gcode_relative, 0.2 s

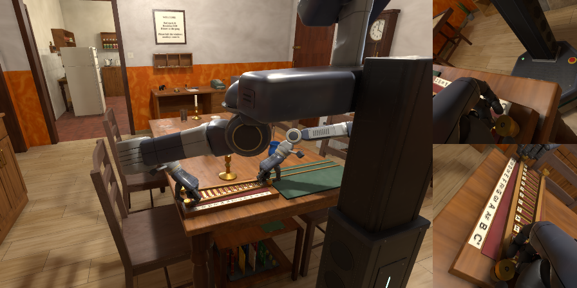R 420 -70 806, 0 0 -100, 10 99 0, 19, tips 16 23 107, 17 71 107, 7 43 73, -10 40 64, -21 39 59. L 398 306 806, 0 0 -100, 65 76 0, 19, tips 17 -23 106, 17 -71 108, 6 -43 73, -9 -40 64, -21 -39 58. Base. Camera -413 464 1375, 88 -30 -36, -33 -94 -1

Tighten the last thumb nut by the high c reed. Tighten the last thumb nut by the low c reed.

T1 G91 G1 X1.0 Y0.5 Z8.4 A0.3 B-0.3 C0.5 S19.4
T1 M100 (ring) 0.0 0.0 1.1
T2 G91 G1 X0.3 Y-0.3 Z9.3 A0.0 B0.2 C1.1 S19.6
T2 M100 (index) 0.4 -1.3 0.3
T2 M100 (ring) 0.0 0.0 1.5
